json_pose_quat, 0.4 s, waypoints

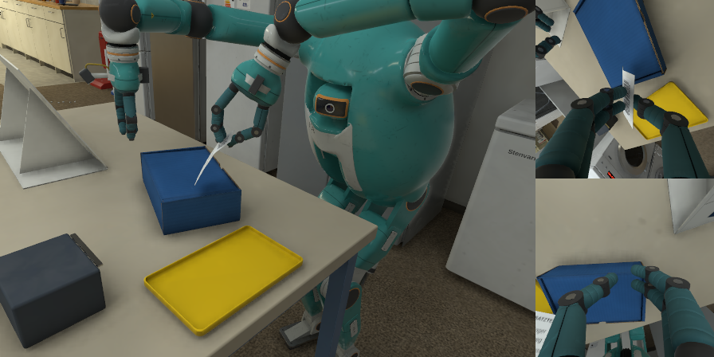R 619 -78 153, 1 -2 -100, -8 -100 2, 18, tips 0 -18 146, 12 17 147, -12 16 146. L 485 126 196, 42 -22 -88, -71 52 -47, 3, tips 0 14 145, 12 -5 146, -12 -6 146. Base. Camera 767 733 443, -48 -76 -45, -86 50 7
{"right": {"position": [0.619, -0.078, 0.153], "rotation": [0.012, 0.999, -0.039, 0.005], "gripper": 0.018, "thumb": [0.000, -0.018, 0.146], "index": [0.012, 0.017, 0.147], "middle": [-0.012, 0.016, 0.146]}, "left": {"position": [0.485, 0.126, 0.196], "rotation": [0.139, -0.446, 0.861, -0.200], "gripper": 0.003, "thumb": [0.000, 0.014, 0.145], "index": [0.012, -0.005, 0.146], "middle": [-0.012, -0.006, 0.146]}, "base": [0.000, 0.000, 0.000]}

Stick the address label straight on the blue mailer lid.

{"right": {"position": [0.621, -0.082, 0.156], "rotation": [0.013, 0.999, -0.038, 0.006], "gripper": 0.016, "thumb": [0.000, -0.017, 0.145]}, "left": {"position": [0.508, 0.032, 0.193], "rotation": [0.276, -0.544, 0.729, -0.311], "gripper": 0.000, "thumb": [0.000, 0.002, 0.140], "index": [0.012, 0.003, 0.142], "middle": [-0.012, 0.002, 0.142]}}
